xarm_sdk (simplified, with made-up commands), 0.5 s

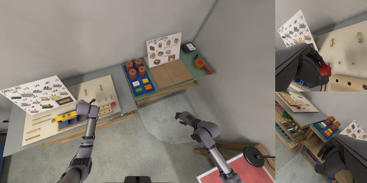R 310 -319 188, 0 0 -100, 82 57 0, 22, tips 15 29 124, 22 66 126, 5 65 125, -11 40 66, -27 38 60. L 430 427 152, 0 -1 -100, -54 -84 0, 31, tips 15 -22 125, 22 -68 125, 5 -67 125, -12 -43 55, -28 -40 51. Base. Head 0 66. Camera 220 0 928, 41 0 -91, 0 -100 0
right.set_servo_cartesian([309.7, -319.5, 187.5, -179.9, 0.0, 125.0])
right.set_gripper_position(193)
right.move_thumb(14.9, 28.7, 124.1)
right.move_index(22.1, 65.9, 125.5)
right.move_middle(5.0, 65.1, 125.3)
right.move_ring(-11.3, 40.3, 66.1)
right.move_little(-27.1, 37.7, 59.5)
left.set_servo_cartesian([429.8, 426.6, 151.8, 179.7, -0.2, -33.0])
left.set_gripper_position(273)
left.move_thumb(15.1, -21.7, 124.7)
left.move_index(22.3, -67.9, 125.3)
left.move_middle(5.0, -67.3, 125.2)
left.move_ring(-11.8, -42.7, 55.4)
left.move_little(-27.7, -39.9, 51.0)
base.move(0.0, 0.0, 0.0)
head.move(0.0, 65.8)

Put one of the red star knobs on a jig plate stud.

right.set_servo_cartesian([309.9, -319.5, 187.6, -179.9, 0.0, 125.0])
right.set_gripper_position(190)
right.move_thumb(15.0, 29.4, 124.1)
right.move_index(22.6, 66.7, 125.3)
right.move_middle(5.0, 65.0, 125.1)
right.move_ring(-11.4, 40.3, 65.8)
right.move_little(-27.3, 37.5, 58.9)
left.set_servo_cartesian([402.1, 484.9, 172.7, 180.0, 0.0, -10.2])
left.set_gripper_position(144)
left.move_thumb(17.9, -45.6, 118.6)
left.move_index(21.5, -56.1, 122.4)
left.move_middle(5.0, -57.2, 121.7)
left.move_ring(-11.6, -42.4, 55.8)
left.move_little(-27.5, -40.0, 51.0)
base.move(0.1, 0.1, 0.0)
